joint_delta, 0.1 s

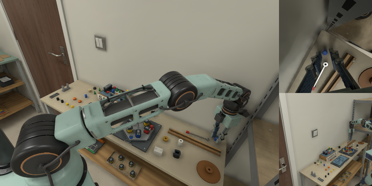R joints 16 72 5 38 -6 67 11, 714 -176 870, 4 -2 -100, -39 -92 0, 27. Torso joints 387. Base. Camera 58 -297 1467, 54 63 -56, 78 -62 6

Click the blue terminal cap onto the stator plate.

R500501499499501501505473
